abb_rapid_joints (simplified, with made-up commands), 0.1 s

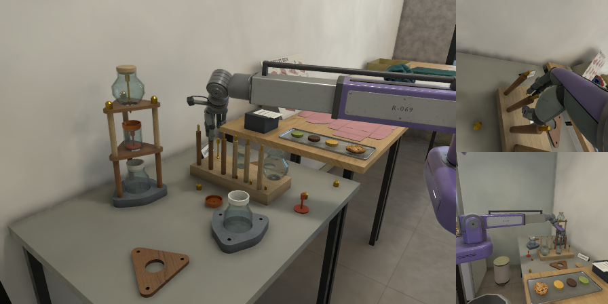R joints -1 91 201 -34 -74 66, 801 -73 169, 0 -1 -100, 50 -87 1, 27, tips 15 26 122, 23 68 123, 6 68 123, -9 31 79, -18 32 71. Torso joints 602. Base. Camera 355 941 587, 32 -86 -40, -93 -36 2
MoveAbsJ [-1.3,90.7,201.1,-33.7,-73.7,66.1], v10, fine, tool0;
g_MoveTo 27.2;
Set_thumb [15.2,26.2,121.9];
Set_index [23.5,68.5,122.6];
Set_middle [6.1,68.2,122.8];
Set_ring [-8.5,31.4,78.6];
Set_little [-18.3,31.9,70.6];
Set_torso [601.9];
Set_base [0.0,0.0,0.0];

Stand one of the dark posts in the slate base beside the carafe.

g_MoveTo 20.7;
Set_thumb [15.2,30.7,121.9];
Set_index [23.5,66.0,122.6];
Set_middle [6.1,64.2,122.8];
Set_ring [-9.3,31.4,77.9];
Set_little [-17.8,32.1,71.0];
